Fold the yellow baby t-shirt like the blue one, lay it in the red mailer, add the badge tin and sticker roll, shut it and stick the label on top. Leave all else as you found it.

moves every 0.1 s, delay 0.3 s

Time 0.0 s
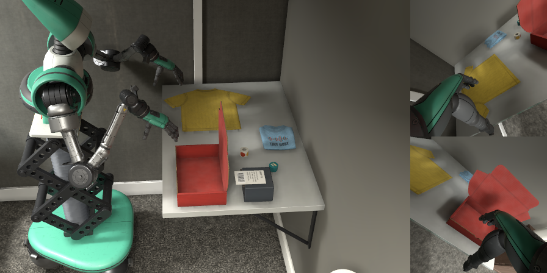C537 R455797637501600500599499511096t515488623i521606624m504606625r487607622l472604602e387810594 L456799738500600500401500488096t515512623i521394624m504394625r487393622l472396602e383798787

hold
B503499501
B509495504
B519489508
B528484512
L504501498 B535481515
B538479517
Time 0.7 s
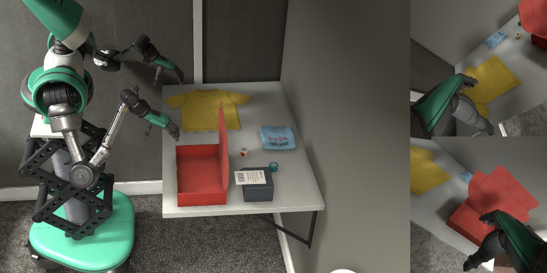C537 R457796637501600500599499511096t515488623i521606624m504606625r487607622l472604602e389810594 L457798738501600500401501488096t515512623i521394624m504394625r487393622l472396602e384798787

B539478517
B537479516
B532482514
R499499500 B525486511
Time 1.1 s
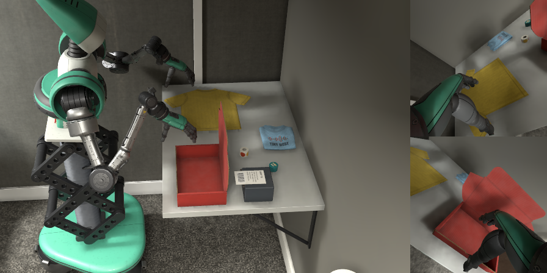C537 R478797635501600500599499516096t515488623i521606624m504606625r487607622l472604602e412810589 L472799736500600500402500483096t515512623i521394624m504394625r487393622l472396602e397798781

B517491507
hold
hold
hold
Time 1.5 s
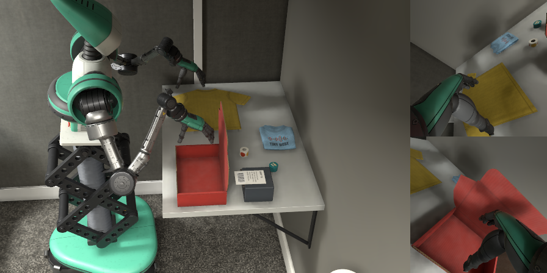C537 R491797634500600500598500519096t515488623i521606624m504606625r487607622l472604602e426810586 L483799735500600500402500480096t515512623i521394624m504394625r487393622l472396602e406798778

hold
hold
hold
hold
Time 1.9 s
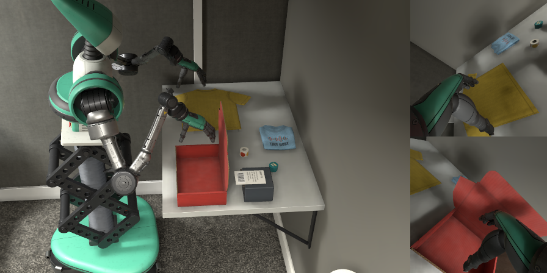C537 R490797634501600500598499520096t515488623i521606624m504606625r487607622l472604602e427810586 L482798736500600500402500479096t515512623i521394624m504394625r487393622l472396602e406798778

hold
hold
R499500505t500505501i500495501m500494500r500495500l500496502e503498498 L498500503t500495501i500505501m500506500r500506500l500504502
R499500511t500511501i500489501m500489500r500489500l500492504e507495496 L497501506t500489501i500511501m500511500r500511500l500508504
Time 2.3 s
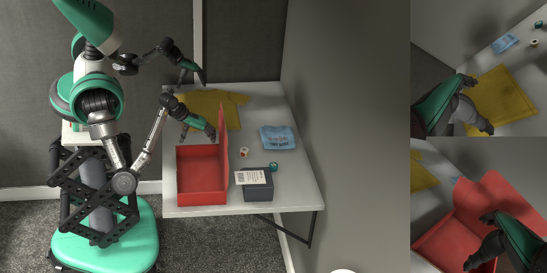C537 R491797634501600500598499520096t515488623i521606624m504606625r487607622l472604602e427810586 L482799735500600500402500479096t515512623i521394624m504394625r487393622l472396602e406798778

R498500517t500511501i500487501m500488500r500488500l500493504e512492495 L494501510500501500500t500489501i500512501m500512500r500512500l500507504
R496500523500501500500t500512500i500488500m500488500r500488500l500495502e516489494 L492502513t500488500i500512500m500512500r500512500l500505502
R494500529t500512500i500489500m500488500r500488500l501494503e520486495 L490503516500502500500t500488500i500511500m500512500r500512500l501506503
R493500533500501500500t500512500i500489500m500488500r500488500l501492503e525484498 L489504518500502500500t500488500i500511500m500512500r500512500l501508503
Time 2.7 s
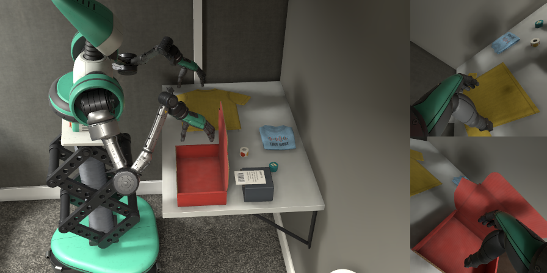C537 R490797638501600500598499520082t515498624i521594626m504596625r488596622l472597606e429808585 L481799738500600500402500480082t515502624i521405626m504404625r488404622l472402606e403798779

R492501537t500512500i500489500m500488500r500488500l500488502e529484504 L487505520500502500500t500488500i500511500m500512500r500512500l500512502
R492502538500501500500t500511500i500489500m500488500r500488500l500486501e528491515 L487507520500502500500t500496500i500501500m500501500r500505500l500510501
R493502539501501500500t500509500i500495500m500495500r500495500l500489500e524499526 L487507520500502500500t501483498i500508499m500504499r500505500l500509500
R493502539501501500500t500502500i500496500m500496500r500496500l500496500e519504533 L488508520500502501500t500499500i500504500m500504500l500501500
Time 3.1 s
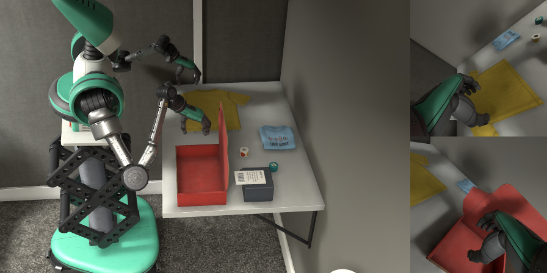C537 R488798651501600499598500518053t515513624i521580626m504581625r488581622l473587609e439802584 L477800745500600500402500482053t515487625i521420626m504419625r488419622l473413609e393796784

R494503538500501500500t500502500l500497500e518501532 L488509519500502501500t499500500i500502500m500501500l500503500
R494503538500501500500t500504499i500495499m500497499e522491524 L488509517500502500500t500488498i500508499m500505500
R494504536500501500500t500501500i500499500m500499500l500499500e525484518 L489510516500502500500t500501500i500501500m500502500
R495505535501502500500l500499500e524483518 L490510515500502500500i500499500
